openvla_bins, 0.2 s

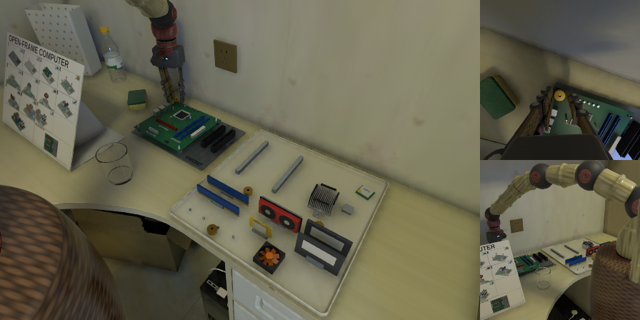R -229 -228 1053, 0 74 68, 97 17 -19, 31. Base. Camera 1379, 0 -73 -68

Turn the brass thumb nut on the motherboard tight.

128 128 128 128 128 128 36 128 128 128
